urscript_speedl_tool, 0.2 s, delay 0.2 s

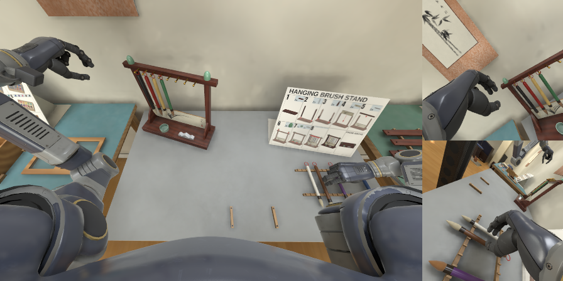R 518 613 176, -19 98 1, -98 -19 0, 19, tips 15 30 124, 24 64 126, 6 64 125, -10 40 66, -21 39 59. L -379 242 408, 10 83 55, -14 56 -82, 22, tips 15 -28 125, 24 -65 125, 6 -65 126, -10 -40 66, -22 -39 60. Base. Head 0 57. Camera 674, 0 84 54, 100 0 0

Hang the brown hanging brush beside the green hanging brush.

speedl(in_tool([0.000, -0.012, 0.060, 0.02, 0.02, 0.03]), a=5) # right
rq_move(205) # right
set_thumb([0.000, 0.000, 0.000]) # right
set_index([0.000, 0.000, 0.000]) # right
set_middle([0.000, 0.000, 0.000]) # right
set_ring([0.000, 0.000, 0.000]) # right
set_little([0.000, 0.000, 0.000]) # right
speedl(in_tool([0.000, 0.000, 0.000, 0.00, 0.00, 0.00]), a=5) # left
rq_move(196) # left
set_thumb([0.000, 0.000, 0.000]) # left
set_index([0.000, 0.000, 0.000]) # left
set_middle([0.000, 0.000, 0.000]) # left
set_ring([0.000, 0.000, 0.000]) # left
set_little([0.000, 0.000, 0.000]) # left
set_base([0.000, 0.000, 0.00])
set_head([0.00, 0.00])
